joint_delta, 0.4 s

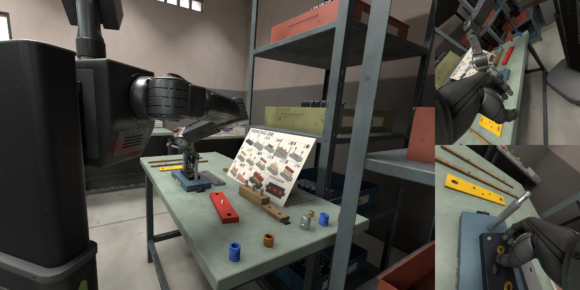R joints 86 23 -112 96 42 -62 91, 561 -42 61, 1 -1 -100, 100 4 1, 28, tips 13 19 105, 20 60 106, 5 60 106, -8 34 55, -18 32 49. L joints 111 74 -111 109 129 -69 -68, 422 261 230, 3 -1 -100, 8 100 -1, 28, tips 13 -19 104, 21 -59 106, 5 -60 106, -8 -34 56, -18 -33 50. Torso joints 748. Base. Camera -387 -474 372, 94 29 -18, 30 -95 4

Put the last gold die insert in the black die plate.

R534583507577514480489500t500500500i500500500m500500500r500500500l500501501 L501500500501500500502501t500500500i500500500m500500500r500499499l501500499 B500500500
